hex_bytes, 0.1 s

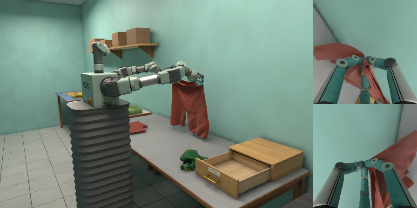R 349 197 1802, 73 52 45, -66 70 27, 0, tips 0 -7 142, 8 3 143, -6 2 142. L 140 197 2095, 73 51 45, 36 -85 38, 1, tips 0 10 143, 6 -5 142, -8 -4 142. Base. Camera 691, 0 20 98, 100 3 0

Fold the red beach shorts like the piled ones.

9009457B078785A7FDCD380080080080080080080080080082166F7A689080F7FDD18800800800800800800800800800800800800
